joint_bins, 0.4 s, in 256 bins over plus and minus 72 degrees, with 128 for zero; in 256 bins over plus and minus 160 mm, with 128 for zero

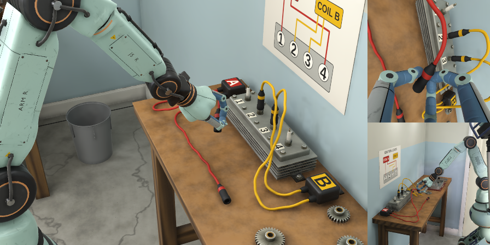R joints -14 10 124 20 -7 33, 519 133 133, 67 16 -73, 60 -69 41, 9, tips 0 -19 145, 6 8 139, -4 8 138. Torso joints 236. Base. Camera 31 -821 859, 31 76 -57, 92 -40 -3

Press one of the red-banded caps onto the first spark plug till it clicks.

116 141 117 139 96 145 62 128 128 128 128 129 130 128 128 128 128 128 128 128
